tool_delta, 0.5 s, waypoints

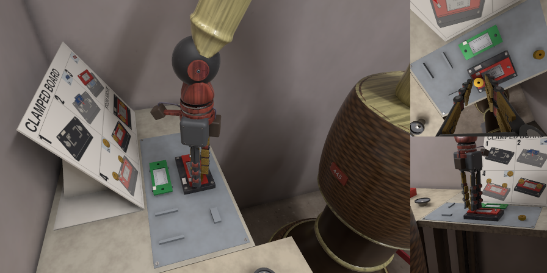R -16 442 409, 0 100 0, 15 0 99, 33. Camera 492, 0 63 78, 100 0 0

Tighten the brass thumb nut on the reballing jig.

R500499500500500500484
